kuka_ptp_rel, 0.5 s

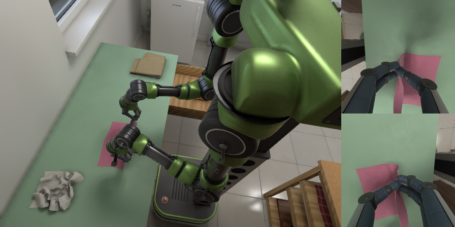R joints -19 -11 110 -11 -70 -159, 414 -120 262, -14 1 -99, -99 2 14, 0, tips 0 -5 142, 12 7 144, -12 7 145. L joints -20 -13 113 -12 -70 -158, 401 119 266, -13 0 -99, 99 1 -13, 0, tips 0 4 142, 12 -6 145, -12 -8 145. Torso joints 744. Base. Camera 214 471 1190, 0 -58 -82, -99 -14 9

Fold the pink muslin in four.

R: PTP_REL {A1 0.39, A2 1.43, A3 -2.28, A4 0.66, A5 -0.91, A6 -0.53}
L: PTP_REL {A1 0.68, A2 1.83, A3 -2.93, A4 1.02, A5 -1.28, A6 -0.86}
